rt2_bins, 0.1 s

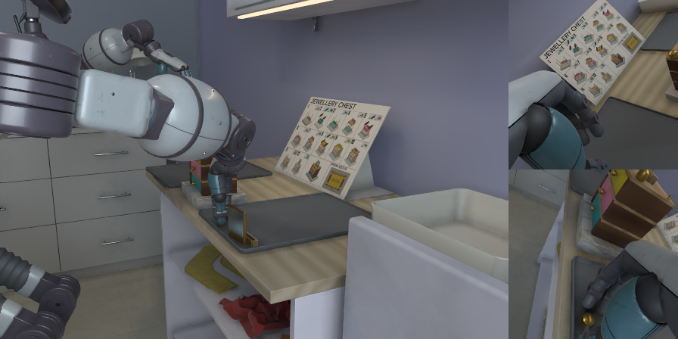R 609 -175 34, 0 0 -100, 11 99 0, 24, tips 21 36 153, 34 80 155, 9 80 155. L 501 412 270, 5 -1 -100, -97 23 -5, 28, tips 22 -34 153, 34 -83 155, 9 -82 154. Base. Camera 529 -1208 388, 15 96 -23, 99 -15 0

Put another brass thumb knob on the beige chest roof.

0 128 128 126 128 128 128 205 128 128 128 128 128 128 128 128 128 128 128 128 128 128 128 194 128 128 128 128 128 128 128 128 128 128 128 128
